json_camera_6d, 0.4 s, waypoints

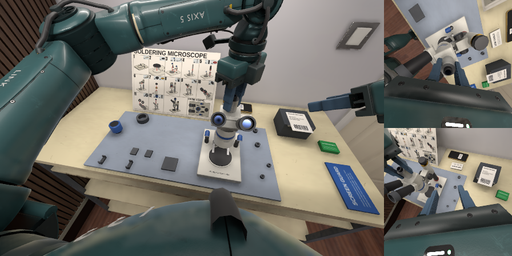R 289 -53 318, -25 2 97, 93 -26 25, 48. L 107 -66 389, 0 69 72, 77 -46 44, 29. Base. Head 10 46. Camera 1347, 0 -70 -72
{"right": {"position": [0.289, -0.053, 0.318], "rotation": [-0.255, -0.966, -0.050, 0.933, -0.259, 0.249], "gripper": 0.048}, "left": {"position": [0.107, -0.066, 0.389], "rotation": [-0.639, -0.555, 0.532, 0.769, -0.461, 0.443], "gripper": 0.029}, "base": [0.000, 0.000, 0.000], "head": [0.173, 0.802]}

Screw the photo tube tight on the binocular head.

{"right": {"position": [0.289, -0.053, 0.318], "rotation": [-0.255, -0.966, -0.050, 0.933, -0.259, 0.250], "gripper": 0.048}, "left": {"position": [0.107, -0.066, 0.389], "rotation": [-0.069, -0.720, 0.691, 0.998, -0.051, 0.047], "gripper": 0.022}, "base": [0.000, 0.000, 0.000], "head": [0.171, 0.801]}
